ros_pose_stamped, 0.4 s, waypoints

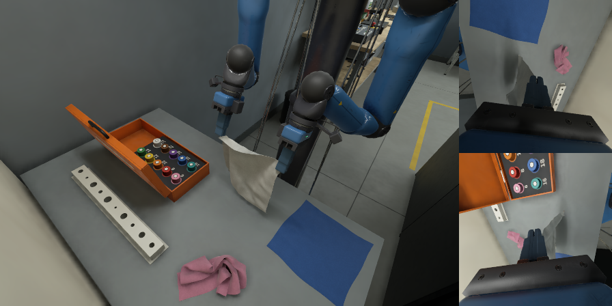R 341 -117 260, 36 0 -93, -93 1 -36, 1. L 341 111 254, 36 0 -93, 93 -1 36, 2. Base. Camera 772 252 701, -58 -44 -69, -63 77 4
right_pose: {position: {x: 0.3410, y: -0.1172, z: 0.2596}, orientation: {x: -0.693, y: 0.697, z: -0.129, w: 0.131}}
right_gripper: {position: 0.0014}
left_pose: {position: {x: 0.3415, y: 0.1112, z: 0.2537}, orientation: {x: 0.697, y: 0.693, z: 0.130, w: 0.130}}
left_gripper: {position: 0.0017}
base: {forward: 0.0000, left: 0.0000, turn_left: 0.000}

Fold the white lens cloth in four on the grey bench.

right_pose: {position: {x: 0.3572, y: -0.1180, z: 0.2434}, orientation: {x: -0.696, y: 0.699, z: -0.116, w: 0.115}}
right_gripper: {position: 0.0000}
left_pose: {position: {x: 0.3585, y: 0.1121, z: 0.2385}, orientation: {x: 0.697, y: 0.699, z: 0.117, w: 0.114}}
left_gripper: {position: 0.0000}
base: {forward: -0.0001, left: 0.0000, turn_left: 0.000}
